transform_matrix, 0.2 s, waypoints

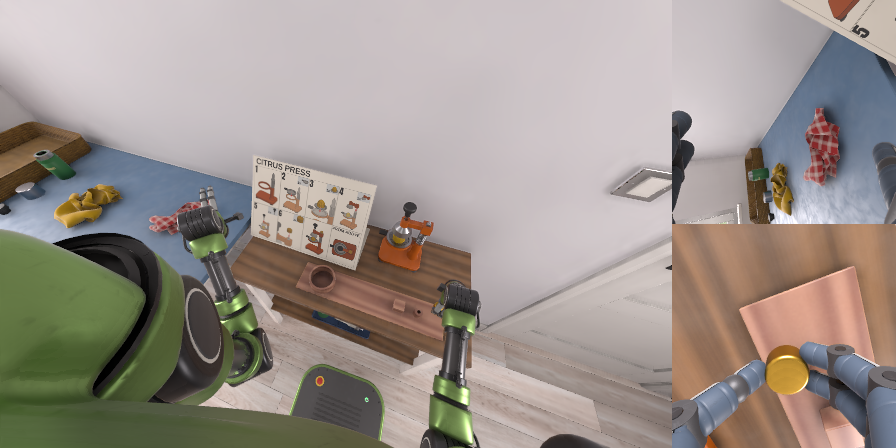R 477 -255 80, 0 0 -100, -96 29 0, 23, tips 0 -20 145, 12 20 146, -12 21 146. L 461 566 340, 70 63 -34, -25 -23 -94, 126, tips 0 75 145, 12 -74 147, -12 -74 147. Base. Camera 104 24 911, 59 19 -79, 31 -95 0
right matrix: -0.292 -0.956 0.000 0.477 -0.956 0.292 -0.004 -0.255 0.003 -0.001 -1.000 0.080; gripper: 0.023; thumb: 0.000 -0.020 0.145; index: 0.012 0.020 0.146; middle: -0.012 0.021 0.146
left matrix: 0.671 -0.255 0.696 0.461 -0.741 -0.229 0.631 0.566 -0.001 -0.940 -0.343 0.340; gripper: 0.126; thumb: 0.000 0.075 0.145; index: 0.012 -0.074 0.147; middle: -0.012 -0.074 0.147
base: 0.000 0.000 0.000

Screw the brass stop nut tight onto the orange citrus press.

right matrix: -0.216 -0.976 -0.022 0.556 -0.976 0.216 0.006 -0.220 -0.001 0.023 -1.000 0.211; gripper: 0.009; thumb: 0.000 -0.010 0.141; index: 0.012 0.013 0.144; middle: -0.012 0.013 0.144
left matrix: 0.663 -0.261 0.702 0.461 -0.748 -0.229 0.622 0.566 -0.002 -0.938 -0.347 0.340
base: -0.001 0.000 0.000
